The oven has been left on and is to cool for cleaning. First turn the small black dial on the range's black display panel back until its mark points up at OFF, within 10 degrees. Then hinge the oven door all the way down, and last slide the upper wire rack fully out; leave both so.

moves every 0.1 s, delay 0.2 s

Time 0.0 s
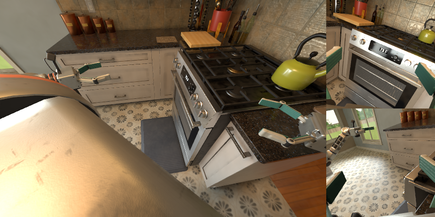C548 R580573313413507549550503587144e613612213 L428570377580507559559495420144e380609267

hold
R500503500e505500497 L500503500
R500509500e513501491 L500509500e496503497
R500519500e521506486 L500518501e494507495
R501528501499500501500e524512484 L501527501499500501500e493512493
R501536501e523517485 L501534501e496517493
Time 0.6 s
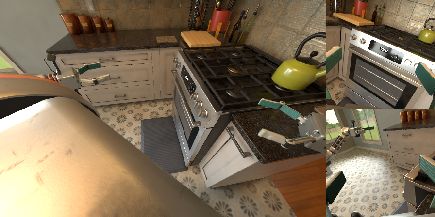C548 R580574313413507549550503587144e614611211 L427570377580507559559495420144e380608266

R501537501e519521488 L501535501e499519493
R501534500499500501500e516523491 L500532500499500500500e501520494
R500530500e514524494 L500529500e501519496
R500529500e514524495 L500529500e502519496
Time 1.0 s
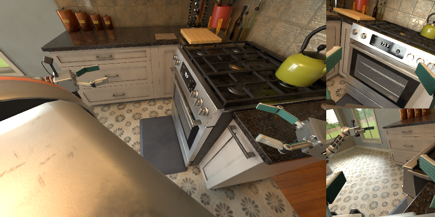C548 R577576310413507549549504587144e619607203 L425572374580508559559495420144e376604260

R500528500e514525496 L500528501e503519497
R500527500e514525497 L500527500e504519497
R500526500e515525497 L500526500e505519497
R500524500e516524497 L500526500e506519496
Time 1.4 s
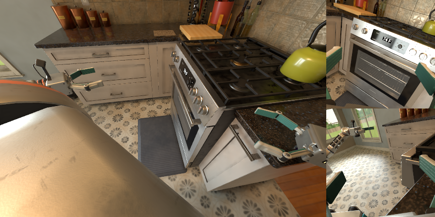C548 R573576304413507549550505587144e620605196 L421572368580509559560494420144e373601253

R500520499501500500500e518522498 L500521499501500499500e506518497
R501519499501500501500e515521497 L500515500e505516499
R502514499502500504500e507517495 L501505500502500499500e504511500
R503509499
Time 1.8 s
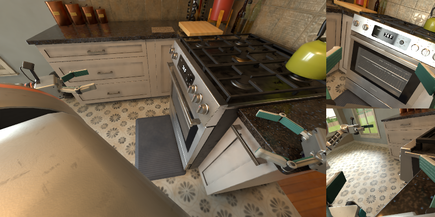C548 R569572298414512549550502587144e623601189 L416571361580508559560494420144e370597245

L502497499
hold
R503507499
hold
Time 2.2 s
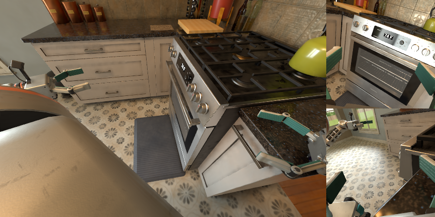C548 R566569295414515549549501587144e626597187 L414568358580507559560495420144e369596243

L502500500500500500460
L514505503503501500460
L532512507508502499460
L550517512513503498500
L561519515516504498500
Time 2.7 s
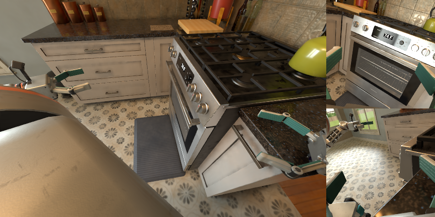C548 R566569295414514549549501587144e626598187 L415568358580506559560495420144e370597243

L565518517518504498500
L567516518518505499500
L568514519518505500460
L568513520517505502460
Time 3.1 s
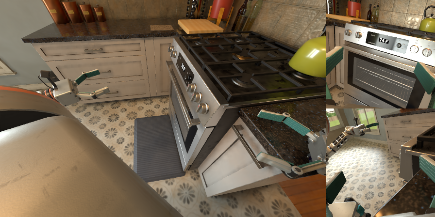C548 R566569295414514549549501587144e626597187 L432574363583495556556508418131e378608248

L569512521516505503460
L569511521515505505468
L569510522514505506500
L568510522512506508500
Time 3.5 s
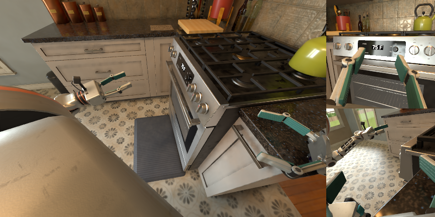C548 R566569295414514549549501587144e626598187 L454578370586484549551524418052e388617259

L568509522510507510500e514503554
L568509522508508512500e510498559
L568509522505509514500
L568509522502509516500
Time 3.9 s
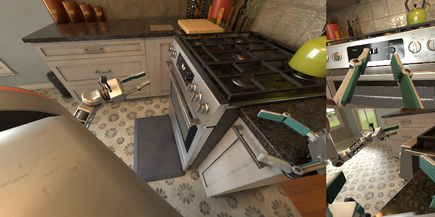C548 R566569295414514549549501587144e626598187 L476581377590484540544540419046e394621275

L567509522498511518500
L564509520495512519500
L558509519492511518500e513467573
L550509516491509516500e519470562
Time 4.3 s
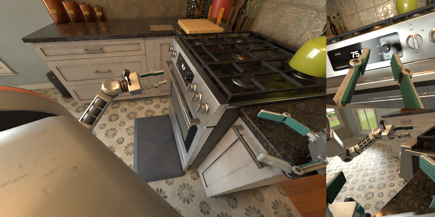C548 R566569295414514549549501587144e626598187 L499584384595496530528549417046e397617297

L536507512493506512500
L520504507
hold
L502502501
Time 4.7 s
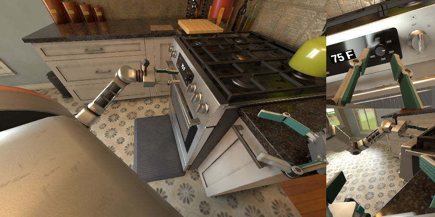C548 R566569295414514549549501587144e626598187 L516586390597515517509545411046e402608319

hold
hold
hold
hold
L502501501
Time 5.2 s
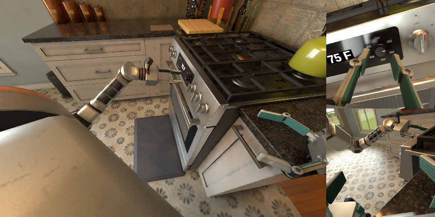C548 R566569295414514549549501587144e626598187 L518587390597518516507544411046e403606321

hold
hold
hold
L513503502
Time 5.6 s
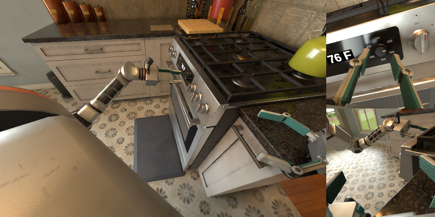C548 R566569295414514549549501587144e626598187 L518587390597518517507544411046e403606321

L524505504
L530506505
L526505505
L517503503
L509502502
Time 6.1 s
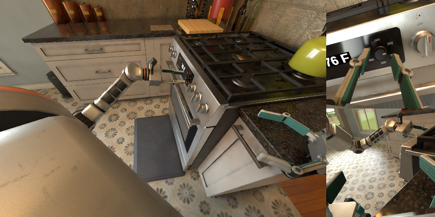C548 R566569295414514549549501587144e626598187 L523588391597518516507544411046e407607323

hold
hold
hold
L501501500500500500466
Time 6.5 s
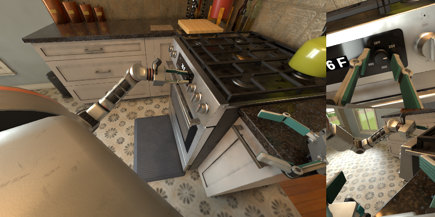C548 R566569295414514549549501587144e626598187 L527588392597518516507544411046e410607324

hold
hold
hold
L501500501
hold
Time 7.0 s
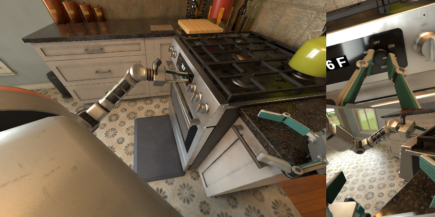C548 R566569295414514549549501587144e626598187 L527589392597518516507544411027e410607324

L501500501499500500500
L501500501492499499500
L501500501483497498500
L501500501467494495500
L501500501453491493500e512509495
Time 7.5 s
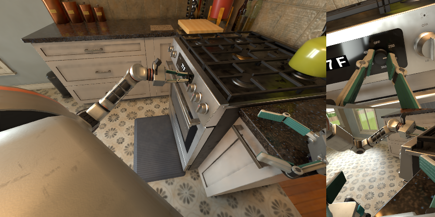C548 R566569295414514549549501587144e626598187 L527589392597518516507542410027e410607324

L501500501442489491500
L501500500438489490500
L501500501437488490500
L501500501437488490500
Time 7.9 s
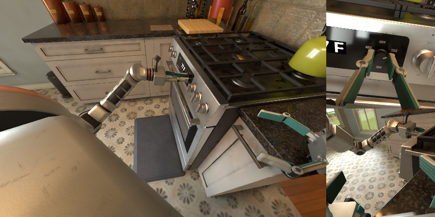C548 R566569295414514549549501587144e626598187 L527588392597518516517498401027e413609323

L501500501437488490500e519512491
L501500501440489490500
L501500500457492493500
L501500501476496496500
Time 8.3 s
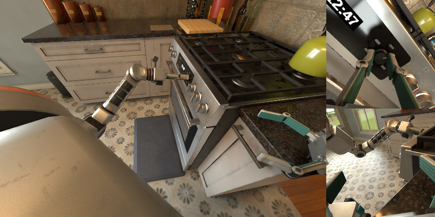C548 R566569295414514549549501587144e626598187 L527588392597518516524433430027e418612321

hold
hold
hold
hold
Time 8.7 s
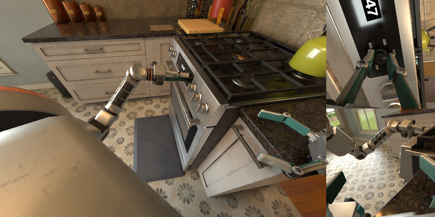C548 R566569294414514549549501587144e626598187 L527588392597518516523411460028e421614319

L500500500499499499518
L498500500
L486498499498499501500
L473497498496498503500
L465500501493495509500
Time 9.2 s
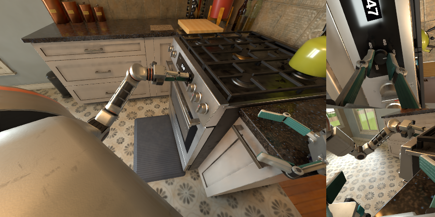C548 R566569294414514549549501587144e626598187 L527588392597517516523411461033e421614319

L465504505491492514500
L469507512489490517500e473479515
L475512516488489519500
L481516521487488519500
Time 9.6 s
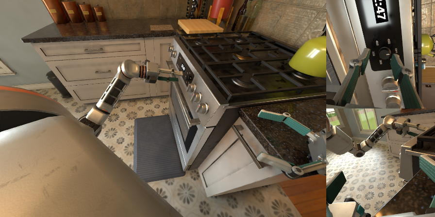C548 R566569295414514549549501587144e626598187 L516588393594528520533411469046e413612320

L485518524488487519500
L489522527488486519500
L494525529489485519500
L500531531490484519500
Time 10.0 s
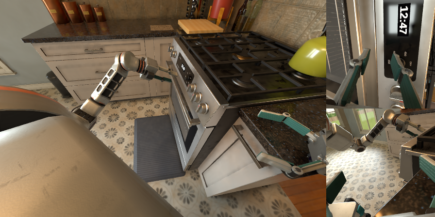C548 R566569295414514549549501587144e626598187 L509593399582550527554417488046e407604326

L507536533491485518500e520477527
L516541532494489514500e525484522
L523543529496493509500e528493515
L526539523e526499509
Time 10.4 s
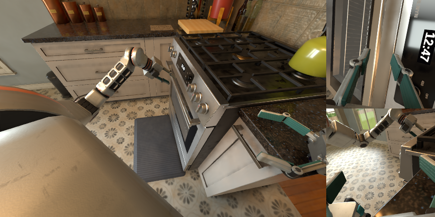C548 R566569295414514549549501587144e626598187 L509603409565569532570429508046e410596335

L524532516e519500505
L517520510e511499503
hold
hold
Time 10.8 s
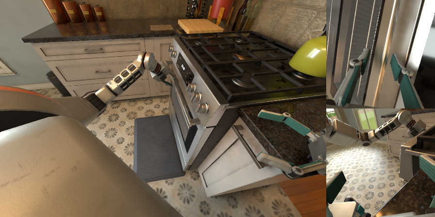C548 R566569294414514549549501587144e626597187 L516615417560573532574434513046e418593340

hold
hold
hold
L502501500500500500464
hold
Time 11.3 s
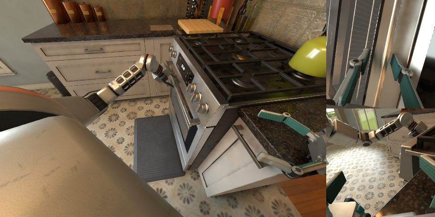C548 R566569295414514549549501587144e626598187 L517617417560573533573433512046e420593340

hold
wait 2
L501500500
hold
hold
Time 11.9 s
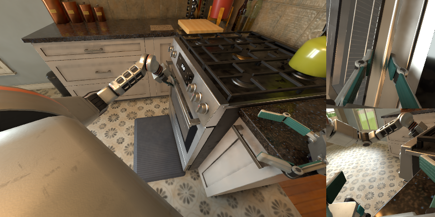C548 R566569295414514549549501587144e626598187 L517617417560573533574433513031e420593340

L497500499
L488501498
L474503496
L458506494
L446509492501500500500
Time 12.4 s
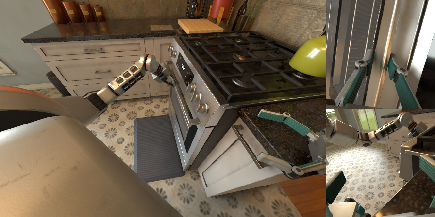C548 R566569294414514549549501587144e625597187 L516617417560573532573433513030e419593340

L438513491
L433517490500499499500
L430521489
L431525489500499499500
